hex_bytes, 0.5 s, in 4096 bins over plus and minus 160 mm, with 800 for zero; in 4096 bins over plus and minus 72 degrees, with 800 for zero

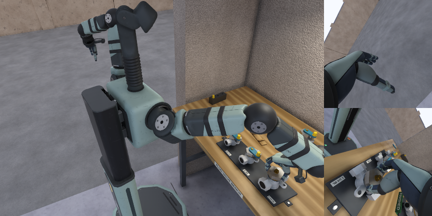R 403 722 528, 0 100 0, -55 0 83, 45, tips 12 11 105, 21 68 105, 5 69 105, -8 34 52. L -457 490 1288, -1 100 2, 25 3 -97, 81, tips 13 10 103, 18 -89 104, 3 -89 105, -11 -90 102. Base. Camera 810, -4 58 81, 100 7 0

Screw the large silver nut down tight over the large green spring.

80280B8058017FDE78A1D8038067F38008008008008008008008017DF7FE7F6806800800800000800800800800800800800800800800800800800800800
